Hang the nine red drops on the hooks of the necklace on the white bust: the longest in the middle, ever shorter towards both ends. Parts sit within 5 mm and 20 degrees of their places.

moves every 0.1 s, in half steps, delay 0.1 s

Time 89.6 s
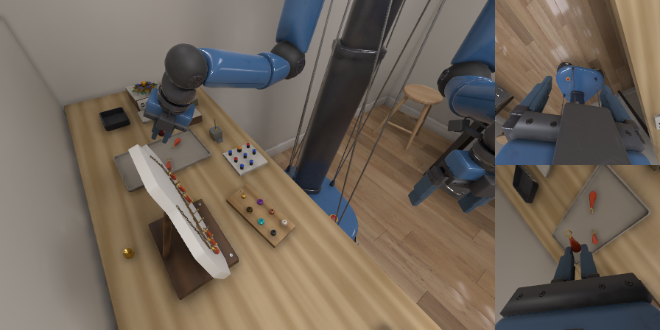C547 R448599360451586515587548511016e527566407 L605600318500600500401500512094e636565387

R579488466532422533500
R578492462531422531500
R578494454532422533500
R579498444532422533500
R581504434532422533500
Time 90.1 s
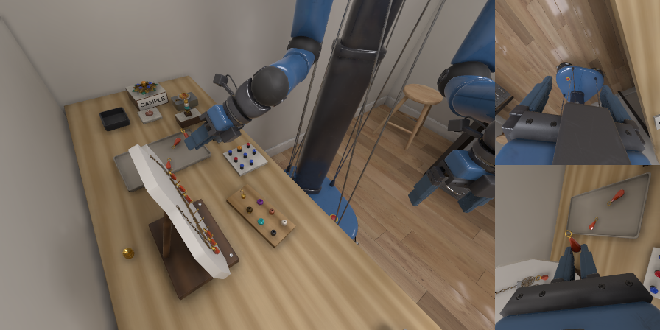C547 R470596350424564491535553577016e542567428 L605600318500600500401500512094e636565387

R578512420532424533500
R568520407532428530500
R549526398528436526500
R524528405521450518500
R499524428511470511500
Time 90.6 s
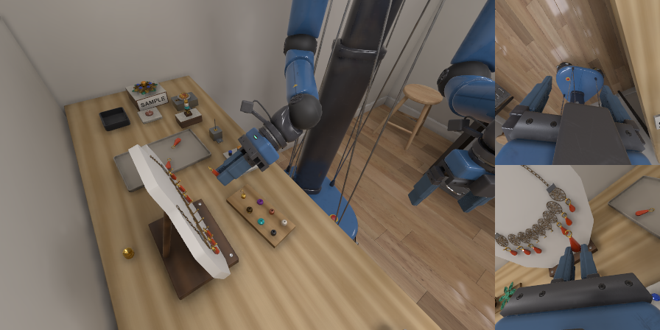C547 R487600326425550456466528590016e539566433 L605600318500600500401500512094e636565387

R486518455506484506500
R487510479
hold
R497500500
hold
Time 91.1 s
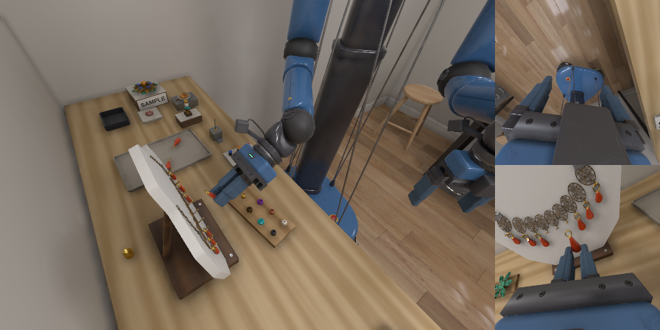C547 R485604318428549450455523586016e539567426 L605600318500600500401500512094e636565387

hold
hold
hold
R490496493
R480494486
R479496484499502499500
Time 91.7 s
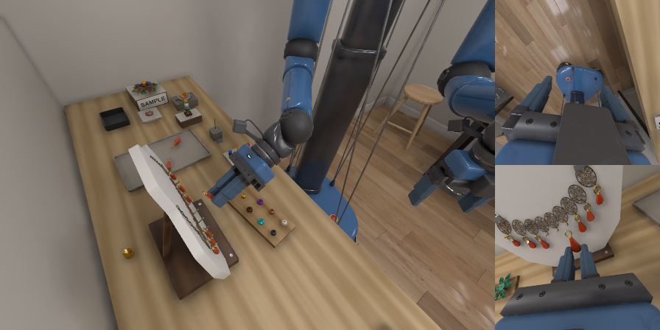C547 R484603316428549450455523586016e539567425 L605600318500600500401500512094e636565387

R482498487
R487500490497502500500
R492504491
R492506494
R492506497
